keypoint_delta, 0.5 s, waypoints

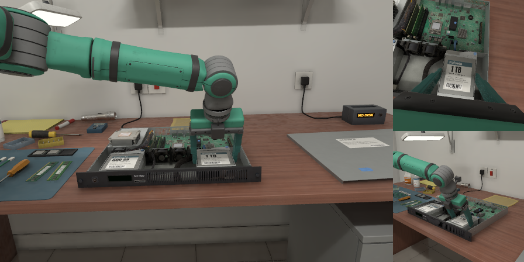R 44 323 769, -1 89 46, 100 0 2, 101. Camera 1126, -1 30 95, 100 3 0

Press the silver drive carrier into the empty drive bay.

R500504501512500501490500499
